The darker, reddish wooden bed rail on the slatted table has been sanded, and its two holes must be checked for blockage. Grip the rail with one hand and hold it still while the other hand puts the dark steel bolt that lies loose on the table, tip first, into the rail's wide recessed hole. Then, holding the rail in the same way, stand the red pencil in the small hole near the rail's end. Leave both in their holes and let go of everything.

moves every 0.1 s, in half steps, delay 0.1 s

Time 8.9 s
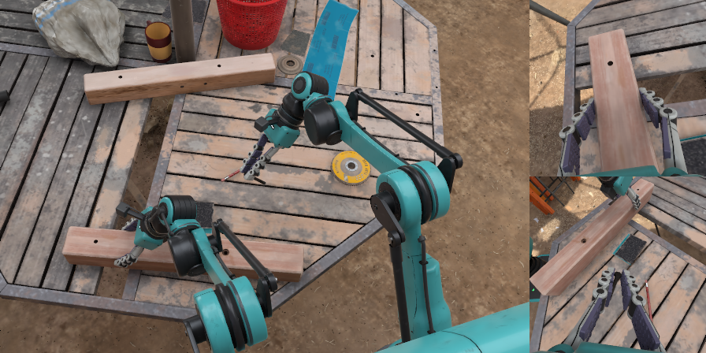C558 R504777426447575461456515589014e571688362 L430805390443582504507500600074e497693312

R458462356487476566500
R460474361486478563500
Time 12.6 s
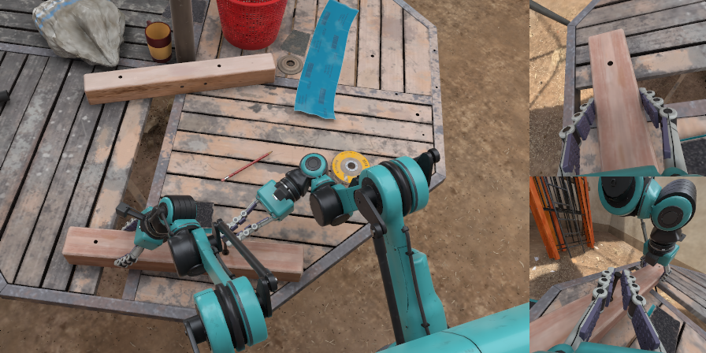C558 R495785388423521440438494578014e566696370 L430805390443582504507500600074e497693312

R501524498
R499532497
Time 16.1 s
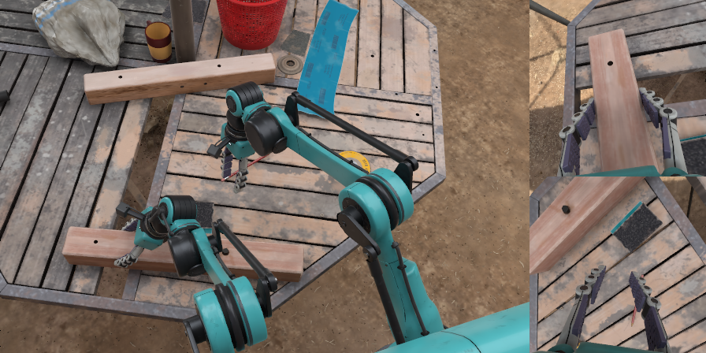C558 R495790432494598483446511583047e557692359 L430805390443582504507500600074e497693312

R488540587551490453500
R489544574548492458500
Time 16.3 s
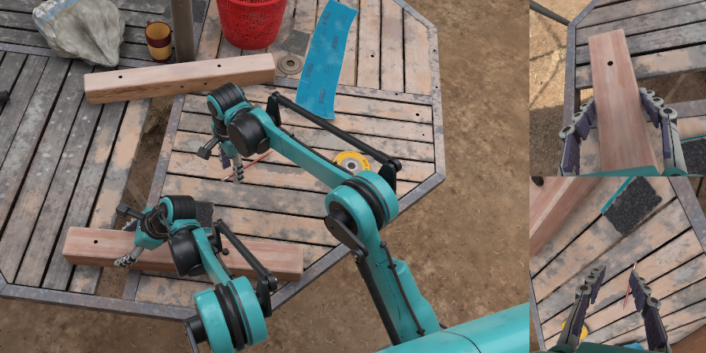C558 R494793439509600497445508583047e552696361 L430805390443582504507500600074e497693312

R492544555541492468500
R495534534528494479500
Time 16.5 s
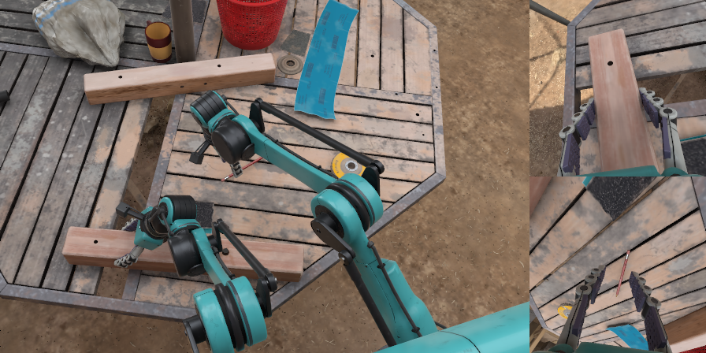C558 R493797446521597510443503582047e546701362 L430805390443582504507500600074e497693312

R498520517
R499508506507498495500
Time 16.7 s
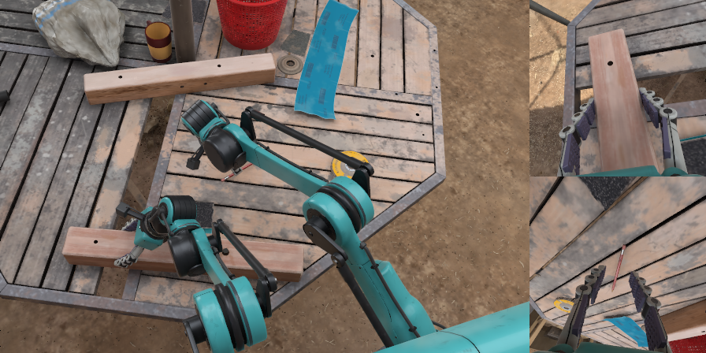C558 R493800449526595518442501582047e543704362 L430805390443582504507500600074e497693312

hold
hold
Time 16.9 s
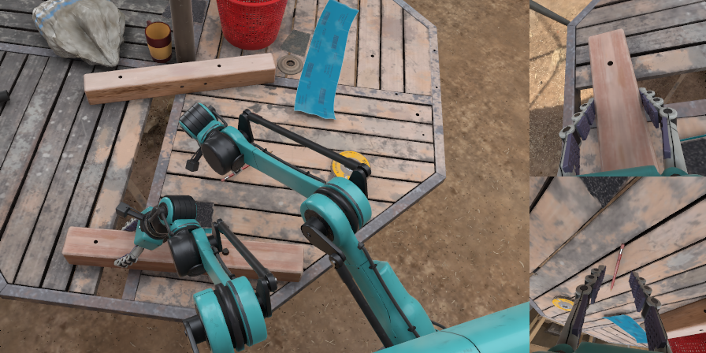C558 R493800449528594520442500581047e542705362 L430805390443582504507500600074e497693312

hold
hold
hold
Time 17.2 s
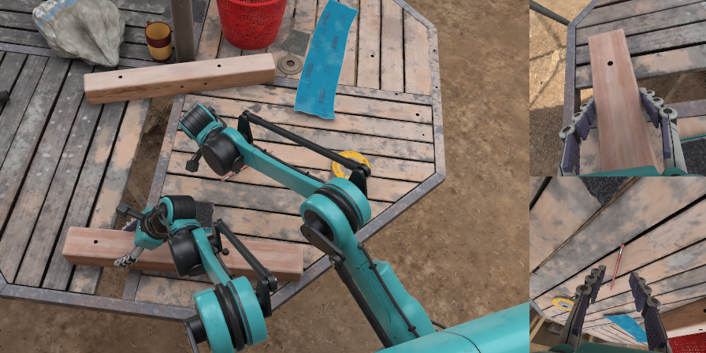C558 R493801449528594520442500581047e542705362 L430805390443582504507500600074e497693312

hold
hold
R503496499
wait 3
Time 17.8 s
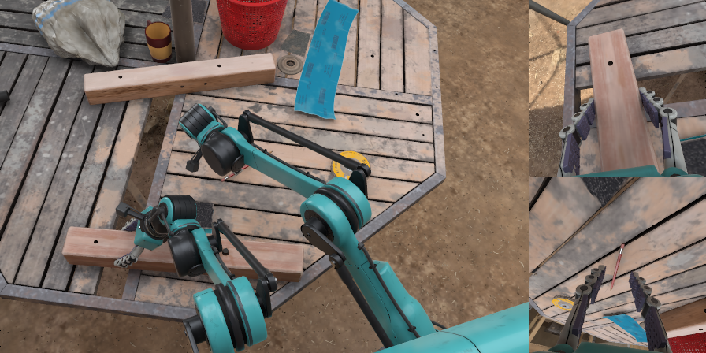C558 R493800449528594520442500581047e542705362 L430805390443582504507500600074e497693312

R503522499
R504548500500500500479
R507562504
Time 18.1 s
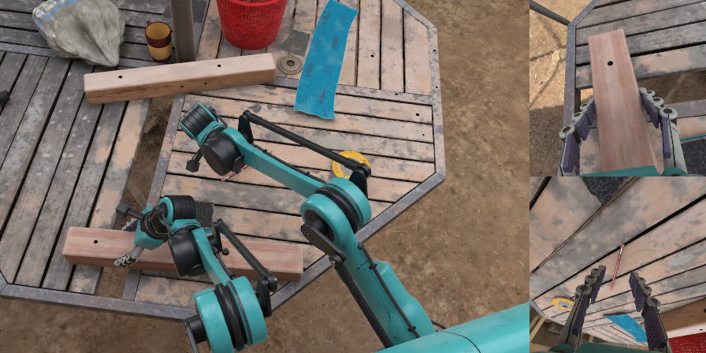C558 R493801449528594520442500581047e542705362 L430805390443582504507500600074e497693312

R507556504
R505542503
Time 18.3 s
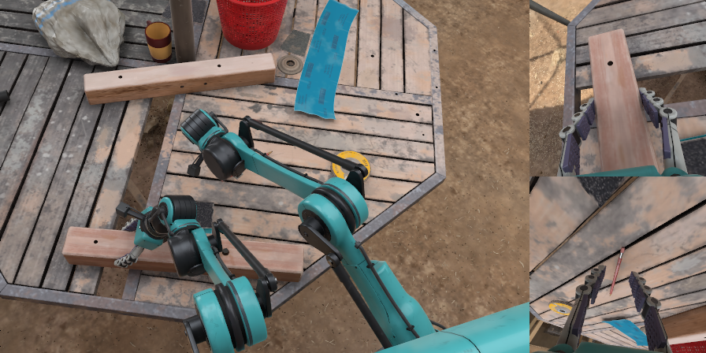C558 R494807450528594520442500581043e541707364 L430805390443582504507500600074e497693312

R504530500
R503516499
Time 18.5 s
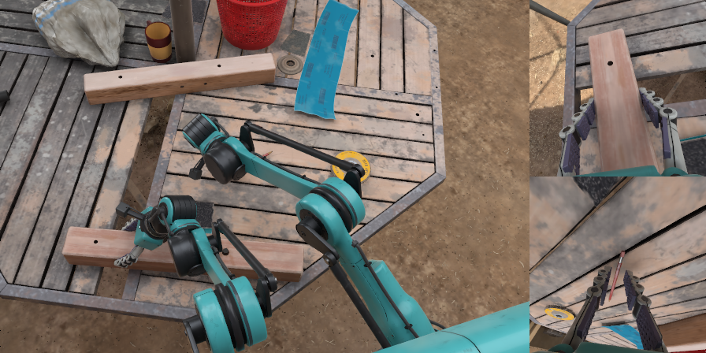C558 R494811450528594520442500581026e540709365 L430805390443582504507500600074e497693312

R501508498
hold
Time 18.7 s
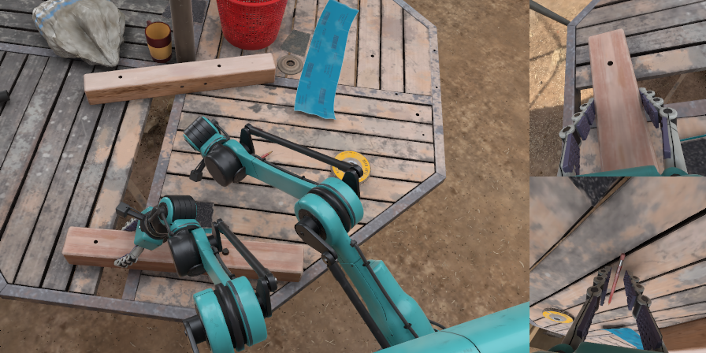C558 R495814450528594520442500581026e540711365 L430805390443582504507500600074e497693312

hold
R501498498500500500490
R501498498500500500490
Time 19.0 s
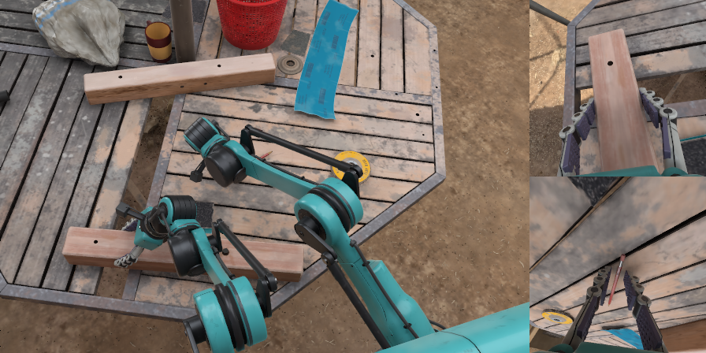C558 R495814450528594520442500581026e540711366 L430805390443582504507500600074e497693312

R501498498500500500490
R500498500500500500484
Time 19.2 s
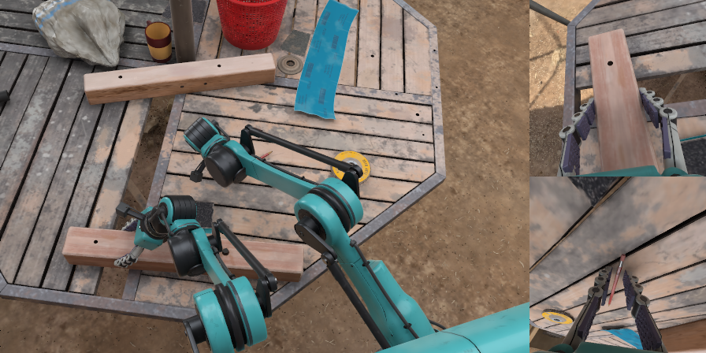C558 R495814450528594520442500581016e540711366 L430805390443582504507500600074e497693312

hold
hold
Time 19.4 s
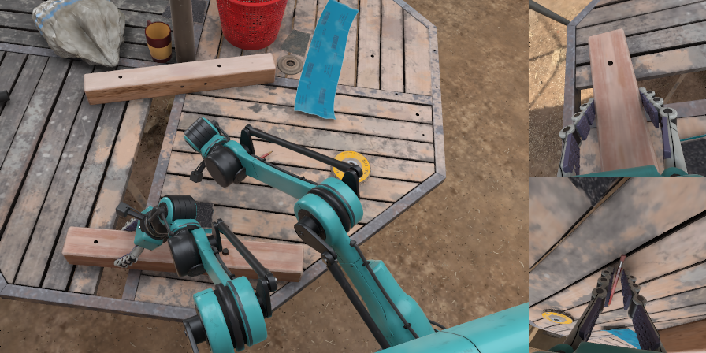C558 R495814450528594520442500581011e540711366 L430805390443582504507500600074e497693312

hold
hold
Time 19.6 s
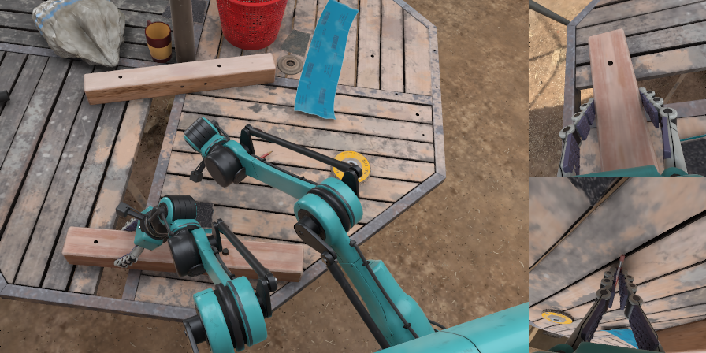C558 R495814450528594520442500581006e540711366 L430805390443582504507500600074e497693312

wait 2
R489468494493502508500
R478438490487502516500
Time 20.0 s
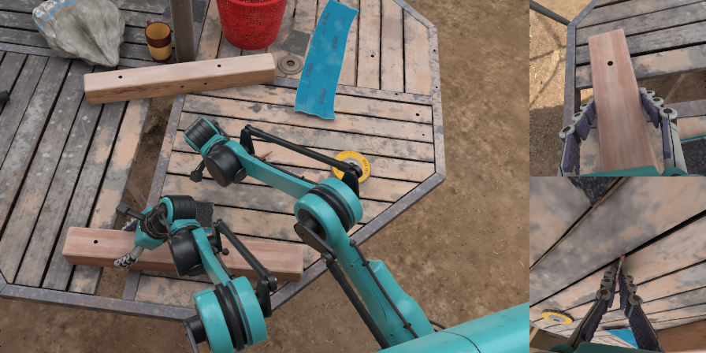C558 R494814450528594520442500581006e540711366 L430805390443582504507500600074e497693312

R459406480478502524500
R441388470474500531500
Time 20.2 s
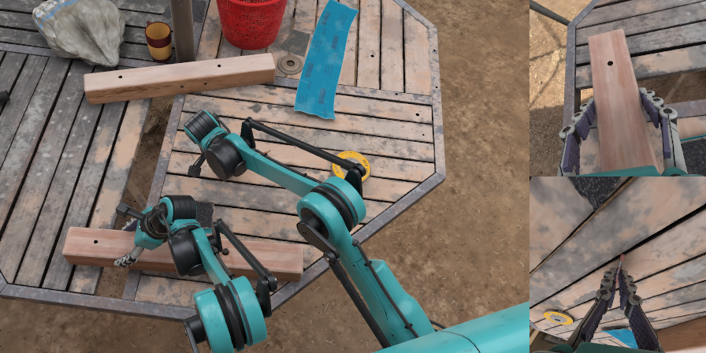C558 R492808449523596515442501582006e541709365 L430805390443582504507500600074e497693312

R425378459469500535500
R417378452468500537500
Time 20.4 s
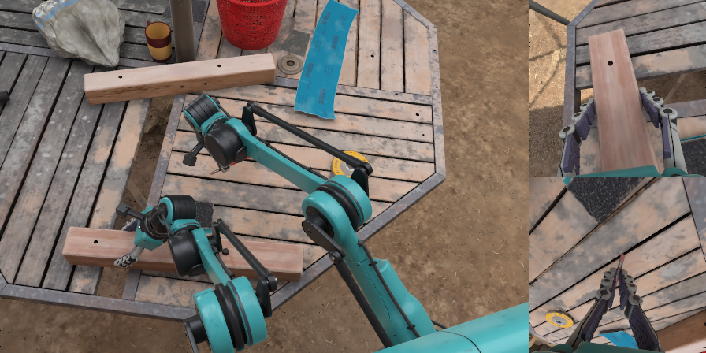C558 R487799447514599507442502582006e543706364 L430805390443582504507500600074e497693312

R411382446466498541500
R406388443465496542500
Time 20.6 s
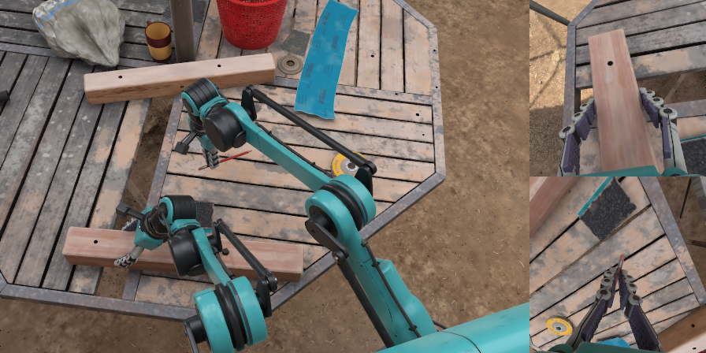C558 R479789443504600498442504581006e544704364 L430805390443582504507500600074e497693312

R401392439465496542500
R396396436464496544500
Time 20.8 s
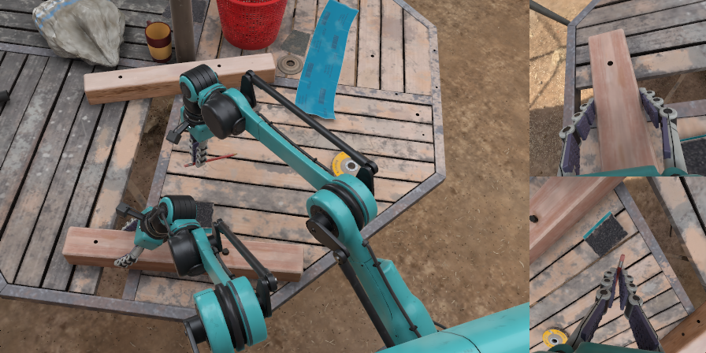C558 R471780438492599488440505580006e545704364 L430805390443582504507500600074e497693312

R393400432464496544500
R393406429463494546500
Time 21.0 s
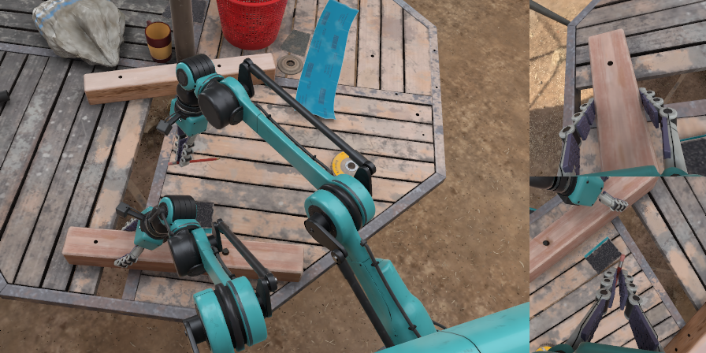C558 R462771433481596478439506579006e544705364 L430805390443582504507500600074e497693312

R391414424463494546500
R390422421462492548500
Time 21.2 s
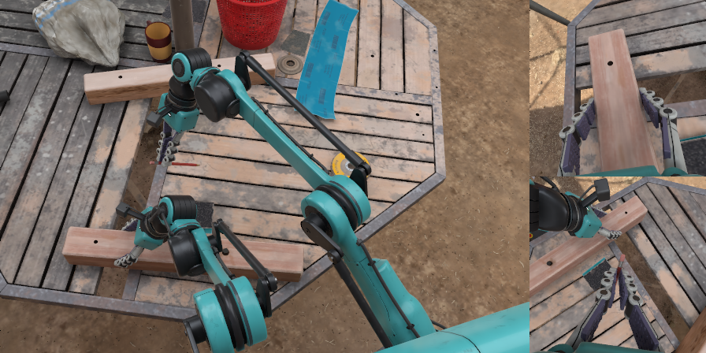C558 R451762425467588465436506577006e542709366 L430805390443582504507500600074e497693312

R388432418461490549500
R389446416460490549500
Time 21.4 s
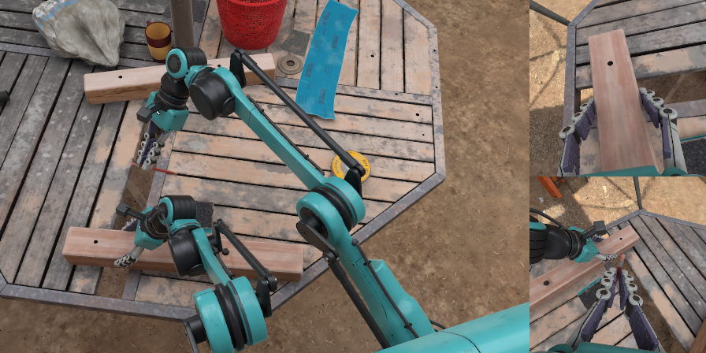C558 R444757420459581458434506575006e541710366 L430805390443582504507500600074e497693312

R390468410459488550500
R395492405460488549500
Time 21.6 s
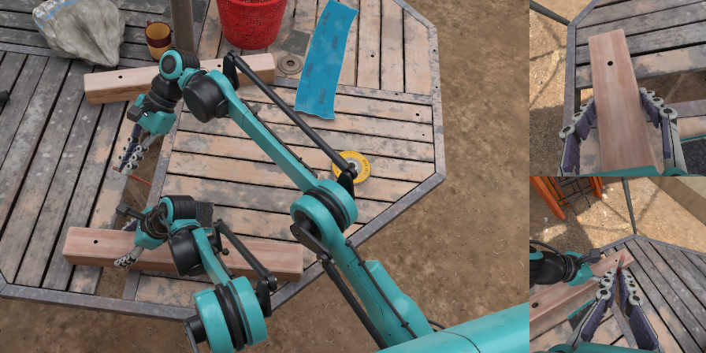C558 R434753413450569448431505572006e539714367 L430805390443582504507500600074e497693312

R408528406462488545500
R425558413465488538500
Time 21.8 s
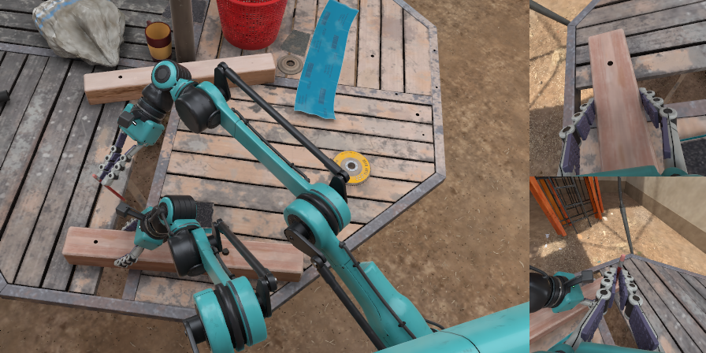C558 R425753406443555438428503569006e536718367 L430805390443582504507500600074e497693312

R451570432475490529500
R471564452482494520500
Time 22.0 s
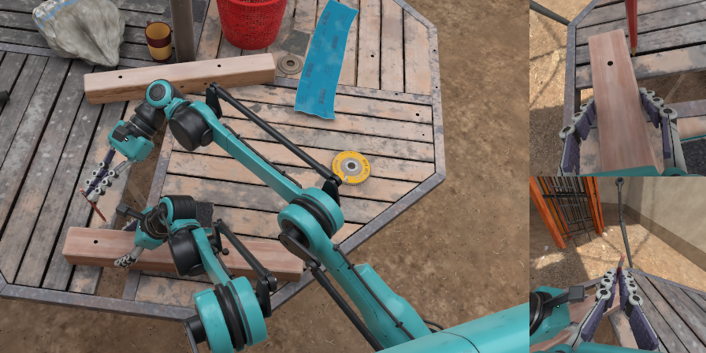C558 R419758398440542432425501566006e533721366 L430805390443582504507500600074e497693312

R489542474
R498522487
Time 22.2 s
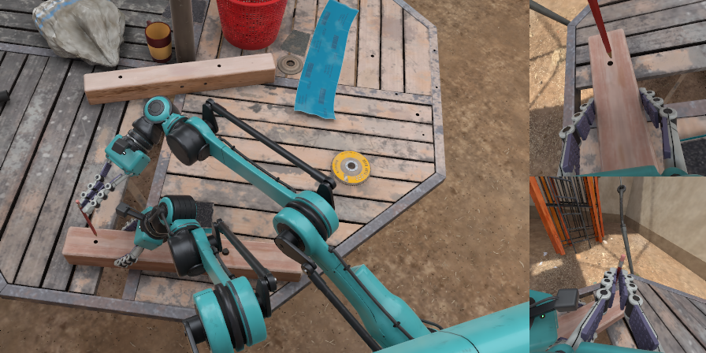C558 R417763395439535429424500565006e532724366 L430805390443582504507500600074e497693312

hold
hold
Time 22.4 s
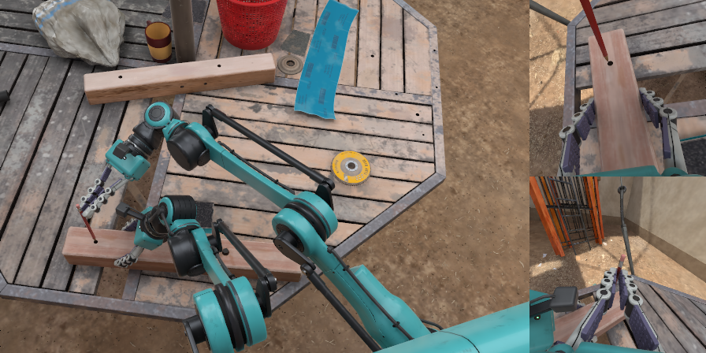C558 R416765394439534428424500565006e531725366 L430805390443582504507500600074e497693312

hold
hold
R500500500502498501500
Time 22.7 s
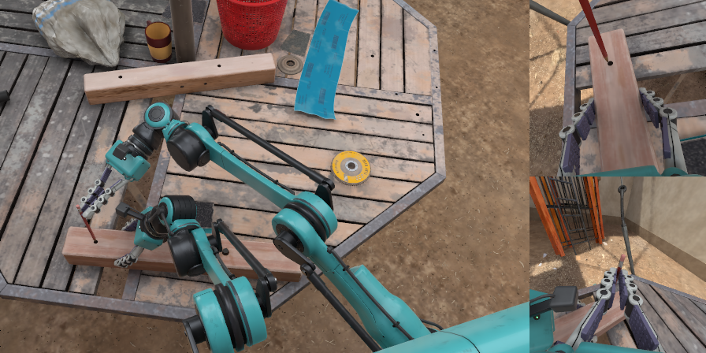C558 R416765394439534428424500565006e531725366 L430805390443582504507500600074e497693312

R500502500503498504500
R500506500503498504500
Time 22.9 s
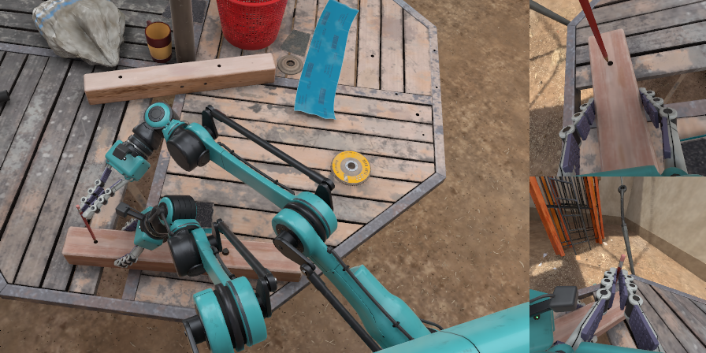C558 R416766394439534428424500565006e531726366 L430805390443582504507500600074e497693312

R501510498
R501516498
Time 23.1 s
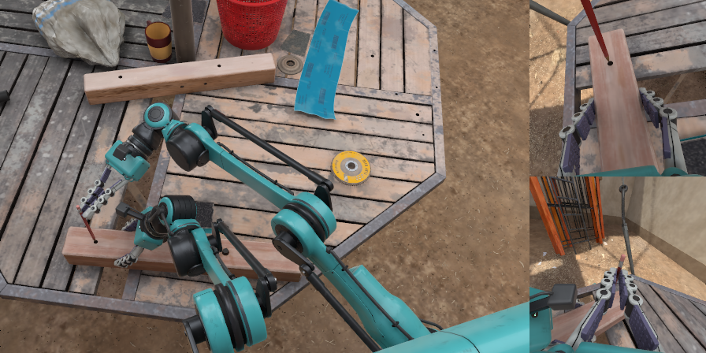C558 R416766394439534428423498564006e531726366 L430805390443582504507500600074e497693312

R501520498
R501522498
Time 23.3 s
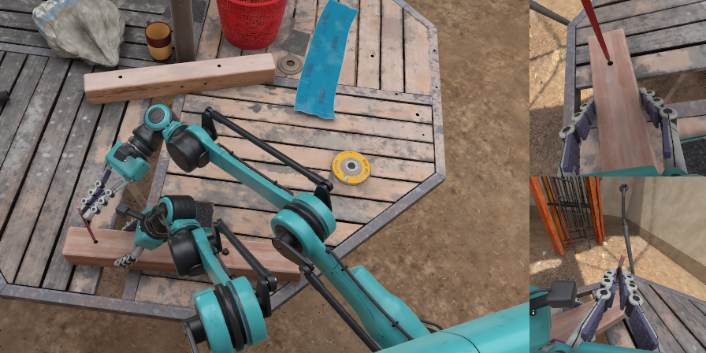C558 R416768394439534428423498564006e531727367 L430805390443582504507500600074e497693312

R501524498
R501526498
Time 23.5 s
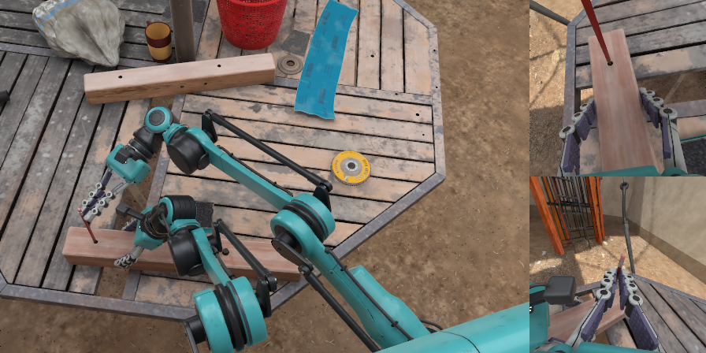C558 R416770394439534428423498564006e530728367 L430805390443582504507500600074e497693312

R501530498
R501536498
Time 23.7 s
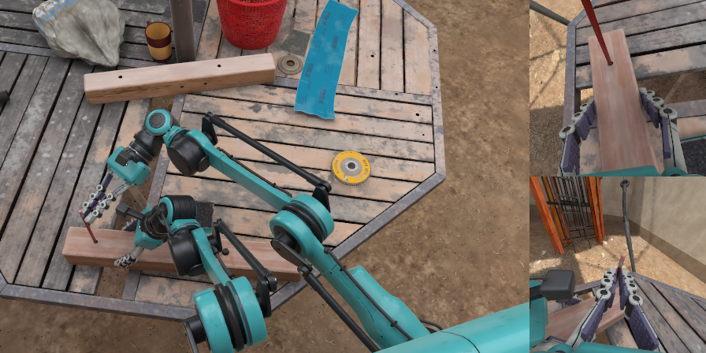C558 R416773394439534428423498564006e530729367 L430805390443582504507500600074e497693312

R501542498
R501546498
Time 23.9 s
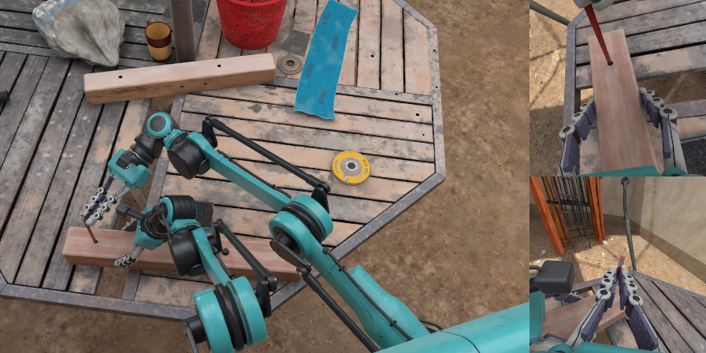C558 R416775394439534428423498564006e530730367 L430805390443582504507500600074e497693312

R501546498
R501534498
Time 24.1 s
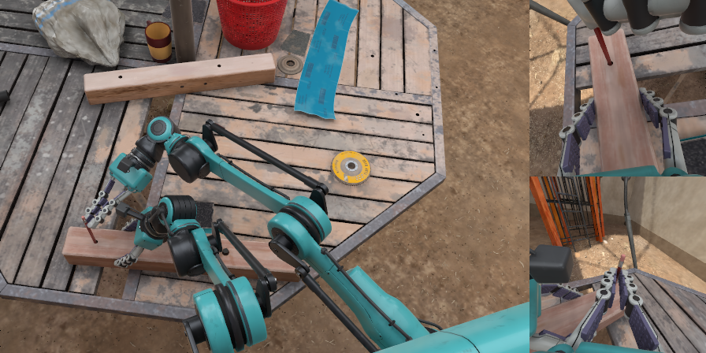C558 R416781394439534428423498564006e529734368 L430805390443582504507500600074e497693312

R503520499
R503508499
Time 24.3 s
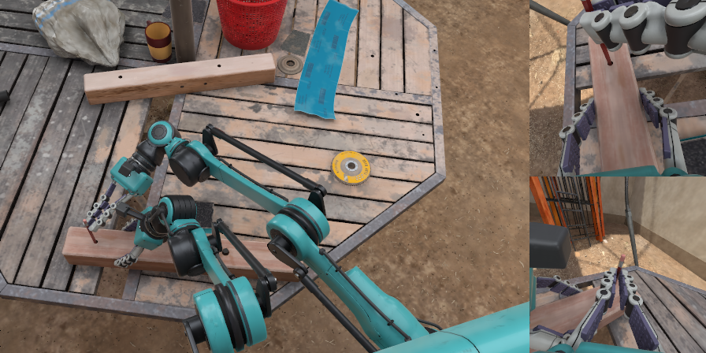C558 R416783394439534428423498564006e529735368 L430805390443582504507500600074e497693311

hold
hold
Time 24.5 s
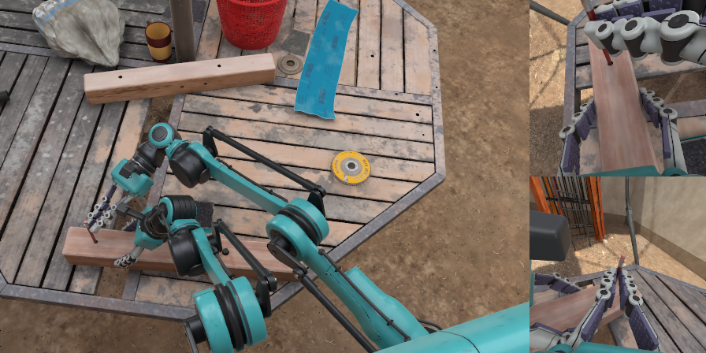C558 R416785394439534428423498564006e529735368 L430805390443582504507500600074e497693312

hold
R501496498500500500528
hold
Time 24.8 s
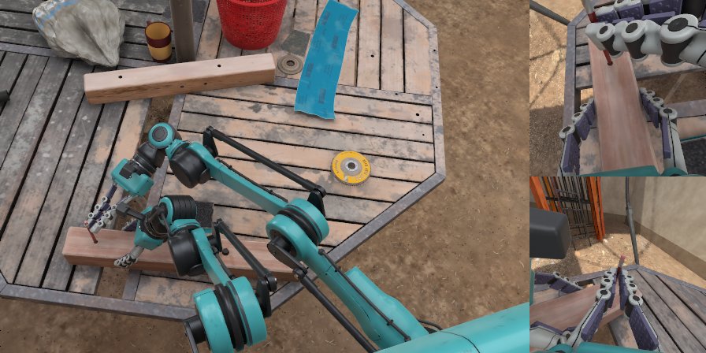C558 R416785394439534428423498564006e529735368 L430805390443582504507500600074e497693312

hold
hold
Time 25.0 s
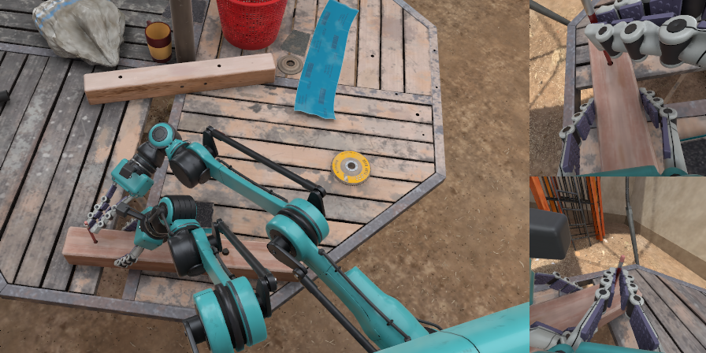C558 R416785394439534428423498564026e529735368 L430805390443582504507500600074e497693312

hold
hold
